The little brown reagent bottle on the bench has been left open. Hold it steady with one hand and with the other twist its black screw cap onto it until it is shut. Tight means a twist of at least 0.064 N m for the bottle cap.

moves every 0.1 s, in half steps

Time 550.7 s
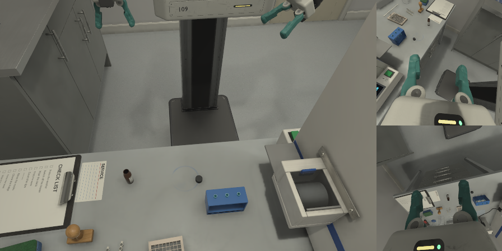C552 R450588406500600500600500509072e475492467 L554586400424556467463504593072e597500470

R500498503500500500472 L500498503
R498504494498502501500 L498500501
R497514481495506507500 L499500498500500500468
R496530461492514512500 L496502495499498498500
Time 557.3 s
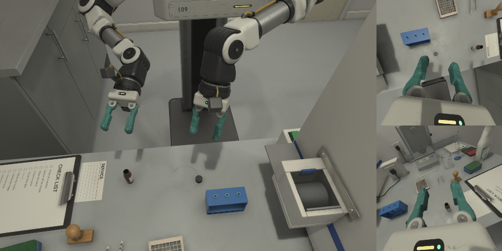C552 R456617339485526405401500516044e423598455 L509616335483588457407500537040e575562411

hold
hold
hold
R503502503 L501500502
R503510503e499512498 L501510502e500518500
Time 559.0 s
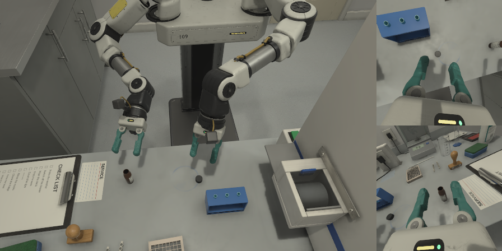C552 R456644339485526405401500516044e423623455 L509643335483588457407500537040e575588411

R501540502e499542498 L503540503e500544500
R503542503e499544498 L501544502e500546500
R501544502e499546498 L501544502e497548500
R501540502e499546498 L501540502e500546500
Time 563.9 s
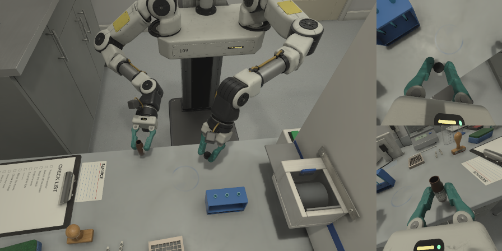C552 R463654350488526404401500513021e421637462 L512651341469588464425501566020e585602413

R601496510500476500500 L518472542501542502500
R603496512500478500500 L520472544498542501500
R603496512500478500500 L525472550497540505500
R600496511500478500500 L531474558495538510500e560522530
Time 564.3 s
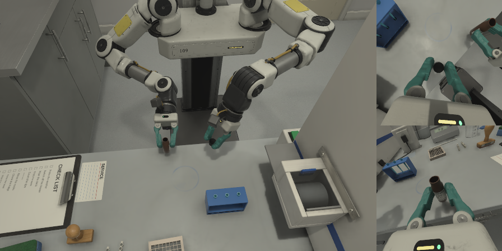C552 R485654352504526404400500496021e424639456 L516646351458587473447501585020e595601417

R600496511500476500500 L531476560495532515500e568528539
R598496513500478500500 L523480554493528519500
R586498510500480500500 L500486534493518519500
R566496509500486500500 L476490512493510517500
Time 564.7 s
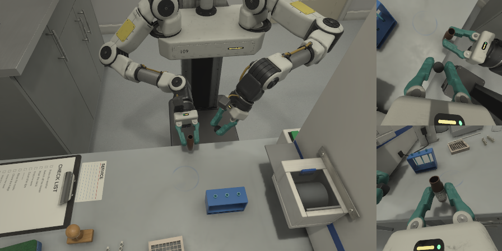C552 R501654354516526405401500483021e428641448 L519642359446581476461500592020e606607424

R539498506499490498500 L458494497493504517500
R518498503 L455496491495502515500
L464496492495500512500
L475496495497500508500
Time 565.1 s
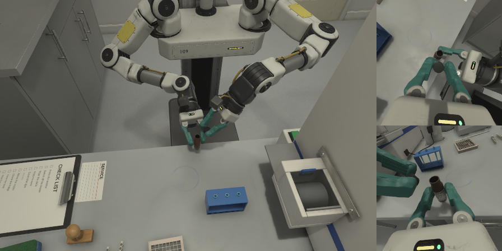C552 R506654354520526406402501479021e430642446 L511642357438574475462500593020e603609422

L487498498
R500498503
hold
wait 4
R498500501
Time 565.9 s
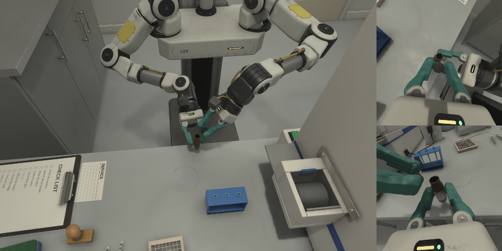C552 R506654354520526406402501479021e430642446 L510642357437573474462500593020e602610422

hold
hold
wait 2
L497500500
L493500498
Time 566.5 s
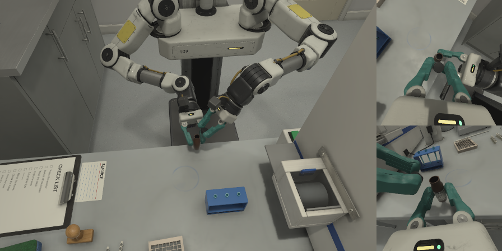C552 R506654354520526406402501479021e429642446 L510642357437573475462500593020e602610422

L489502496
L489502496
L489502496
L490502498498500501500
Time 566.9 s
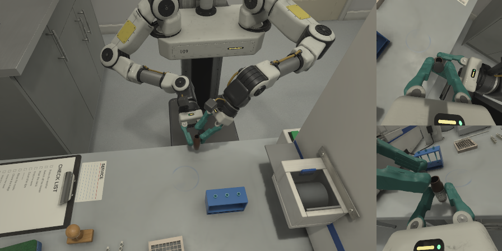C552 R506654354520526406402501479021e429642446 L507643356437573475462500593020e600610420

L490502498
L490502498
L490500498
L492500497
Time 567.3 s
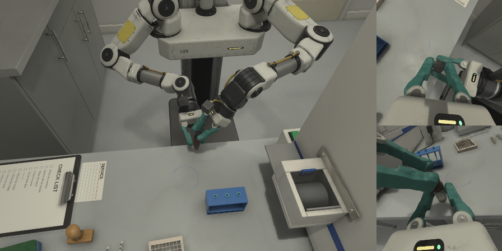C552 R506654354520526406402501479021e429642446 L505643355436573474462500593020e598610419

L492500497
L493498498
L496500501502500490500
L497502500507500478500
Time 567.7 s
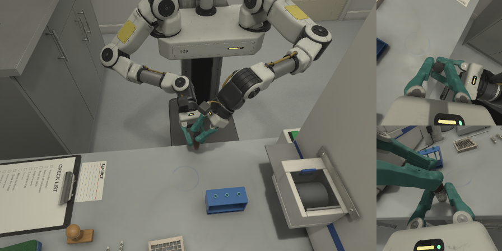C552 R506654354520526406402501479021e429642446 L504644354439575475463500593020e596609418

L497502500512500468500
L497502500514498464500
L500502503510498472500
L501504504
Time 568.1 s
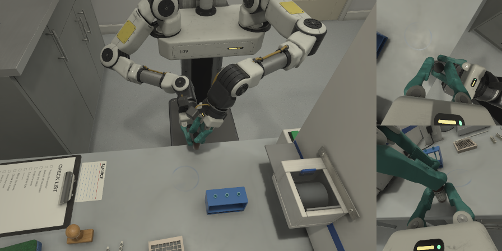C552 R506654354520526406402501479021e430642446 L504644354455587481462500593020e588602414

L504504505502500496500
L503504503
L503504503
hold
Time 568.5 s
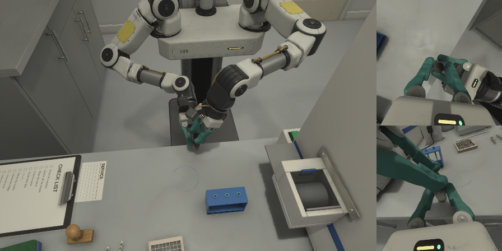C552 R506654354520526406402501479021e429642446 L504645354456588482462500593020e587602414

hold
L501498502500502500500
L503498503500516500500
L501498504500532500500
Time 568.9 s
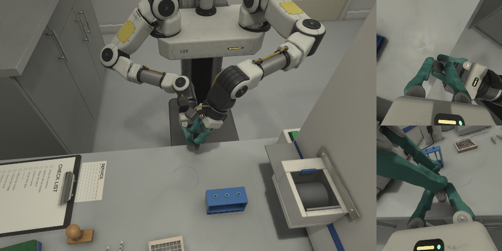C552 R506654354520526406402500479021e430642446 L504646354455588485468500595020e587602414

L501498504500542500500
L501498504500544500500
L501498504500544500500
L501498504500544500500
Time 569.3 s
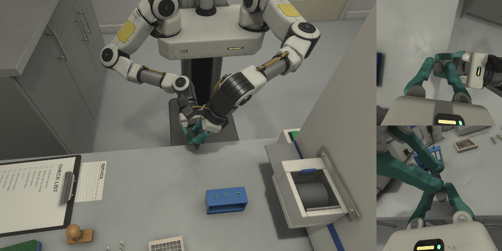C552 R506654354520526406402500479021e430642446 L504646355453588499497500600020e583604413

L501498504500544500500
L501498504500544500500
L501498504500544500500
L502498506498544501500
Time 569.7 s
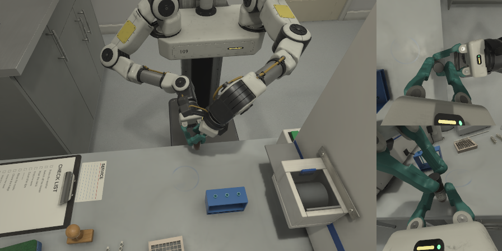C552 R506654354520526406402500479021e430642446 L504646355454588513527500596020e577604412

L502498506498544501500
L502498506500540500510
L503498503500528500500
hold
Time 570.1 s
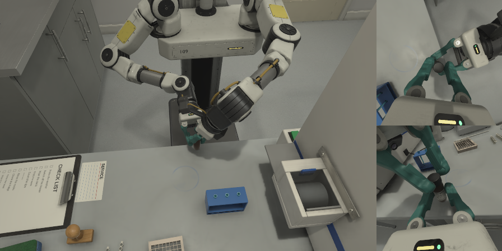C552 R506654354520526406402500479021e430642446 L504646356458588523548500588021e569604411

hold
hold
L500498503
L500498503499498498500
L501500502496492490500
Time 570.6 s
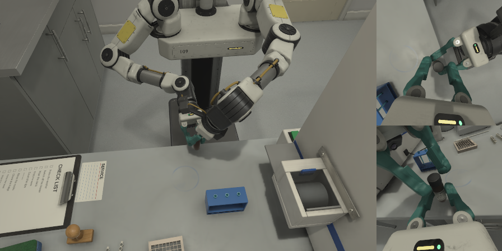C552 R506654354520526406402501479021e429642446 L504646356458588523548500588030e569604411

L503500500494486481500
L504502499491482474500
L504502502489480472500
L506502500488480471500
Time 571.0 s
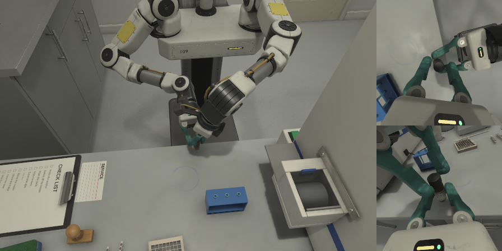C552 R506654354520526406402501479021e429642446 L504646355468594515540498592030e569601411

L506502500489478469500
L504500499489478469500
L503500500491480471500
L504500502491482474500
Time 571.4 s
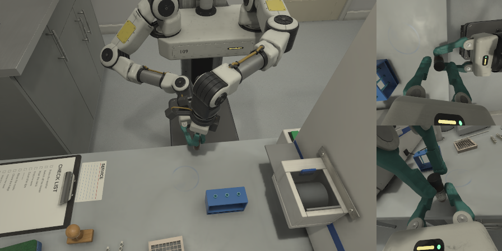C552 R506654354520526406402501479021e429642446 L505647355489599505524498597030e565597411

L504500502492476475500
L504500502496442483500
L501498502499406493500
L501498502499384498500
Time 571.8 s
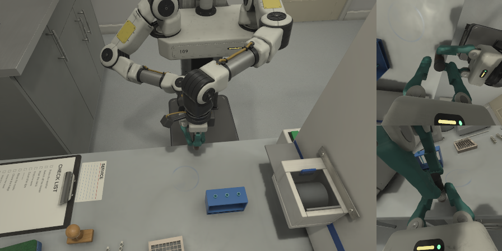C552 R506654354520526406402501479021e429642446 L505648355500600500488500599030e561595411

L503498503500378500500e500502500
L503498503500378500500
L501498502498378501500
L501498502498378501500
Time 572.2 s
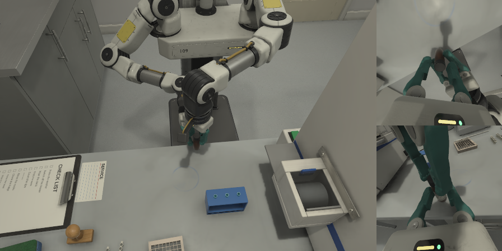C552 R506654354520526406402501479021e430642446 L505647355500600500420500559030e561595411

L501498502500378500500
L503498503500378500500
L500498503500376500500e498504501
L503498503500376500500
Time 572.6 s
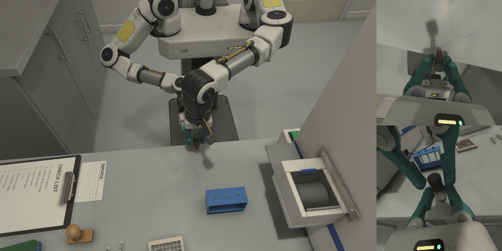C552 R506654354520526406402501479021e430641446 L505647355500600500402500481030e562594411

L503498503500378500500
L501498502500378500500
L500498503498378501500
L501498502498376501500
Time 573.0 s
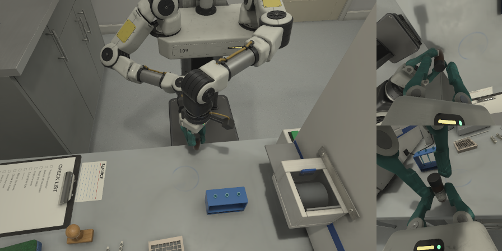C552 R506654354520526406402501479021e430641446 L505648355500600500446500416030e561594411

L503498503500376500500
L503498503500376500500
L500498503500386500500
L501498502500424500500
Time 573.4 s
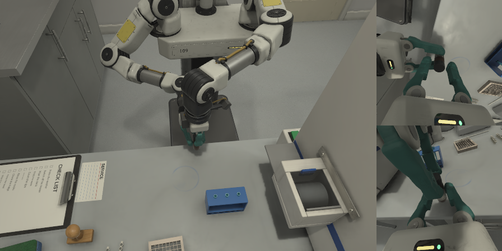C552 R506654354520526406402501479021e430641446 L505648355500600500525500403030e561593411

L501498502501466502500
hold
L503498503500500500484
hold
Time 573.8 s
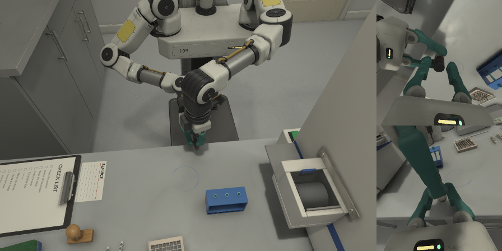C552 R506654354520526406402501479021e430641446 L505648355500600500539500408030e561593411

hold
hold
hold
hold
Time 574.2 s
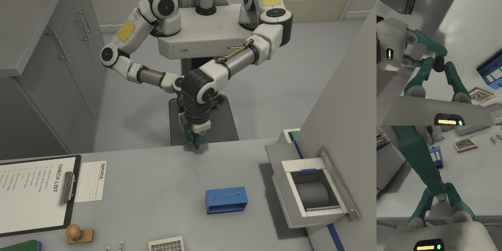C552 R506654354520526406402501479021e430641446 L505648355500600500539500408021e561593411

L501498502498508501500
L501498502498544501492
L501498502500588500500
L501498502500614500500
